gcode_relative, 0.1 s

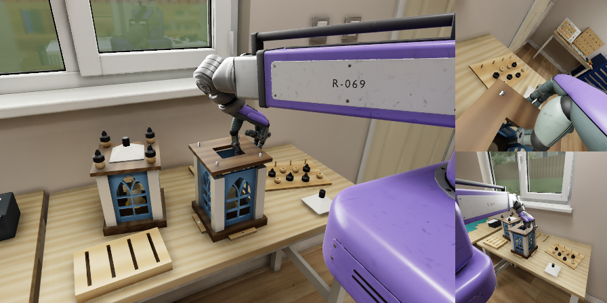R 553 91 214, 1 1 -100, 5 -100 -1, 43, tips 15 16 122, 24 75 123, 6 75 123, -8 28 65, -17 30 60. Base. Camera -79 421 550, 82 -35 -44, -39 -92 1

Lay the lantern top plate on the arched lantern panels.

G91 G1 X-0.6 Y-0.4 Z-4.3 A0.0 B0.0 C0.0 S28.5
